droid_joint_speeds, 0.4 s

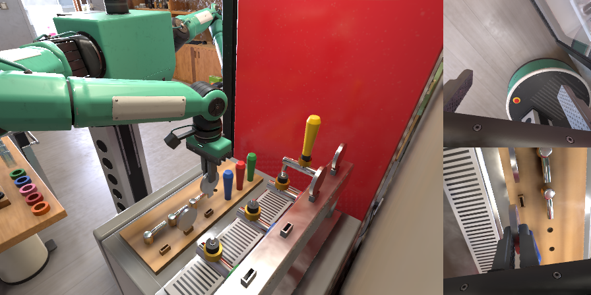R joints 102 50 -110 115 -87 77 -12, 520 -229 1021, 0 0 -100, -97 25 0, 7. L joints 39 100 -92 130 -123 46 -109, 245 481 832, 1 -1 -100, 48 -88 1, 110. Torso joints 702. Base. Camera 780 -649 1431, -39 74 -55, 88 47 -1

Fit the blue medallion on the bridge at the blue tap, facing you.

[0.24, -0.04, 0.15, -0.38, 0.33, 0.31, -0.37, 1.00, 0.00, 0.01, 0.01, 0.01, 0.01, 0.01, -0.01, 0.00, -0.004, 0.000, 0.000, 0.000]
